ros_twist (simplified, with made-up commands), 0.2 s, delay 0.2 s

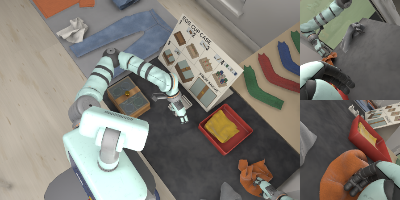R 557 -391 27, 1 4 -100, 25 97 4, 34, tips 13 16 104, 18 62 105, 4 63 105. L 442 61 128, 0 -4 -100, -6 100 -4, 44, tips 13 -11 105, 18 -68 105, 4 -68 106. Base. Camera 88 -228 1228, 24 36 -90, 82 -57 0

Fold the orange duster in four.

right_twist: {linear: {x: 0.000, y: 0.000, z: -0.004}, angular: {x: 0.00, y: 0.00, z: 0.00}}
right_gripper: {position: 0.034}
right_thumb: {thumb_x: 0.000, thumb_y: 0.000, thumb_z: 0.000}
right_index: {index_x: 0.000, index_y: 0.000, index_z: 0.000}
right_middle: {middle_x: 0.000, middle_y: 0.000, middle_z: 0.000}
left_twist: {linear: {x: 0.000, y: 0.000, z: 0.000}, angular: {x: 0.00, y: 0.00, z: 0.00}}
left_gripper: {position: 0.045}
left_thumb: {thumb_x: 0.000, thumb_y: 0.000, thumb_z: 0.000}
left_index: {index_x: 0.000, index_y: 0.000, index_z: 0.000}
left_middle: {middle_x: 0.000, middle_y: 0.000, middle_z: 0.000}
cmd_vel: {linear: {x: 0.000, y: 0.000}, angular: {z: 0.00}}
